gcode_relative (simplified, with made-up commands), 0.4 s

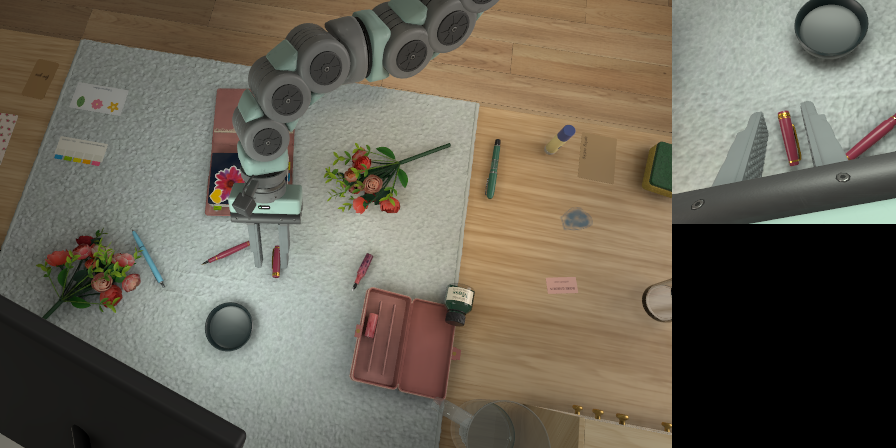R 539 -179 56, 58 9 -81, 16 -99 0, 34. Base. Camera 684 -30 891, -26 -6 -96, -19 98 -1

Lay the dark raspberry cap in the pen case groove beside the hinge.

G91 G1 X14.3 Y2.9 Z-28.5 A-0.2 B0.4 C0.5 S33.8
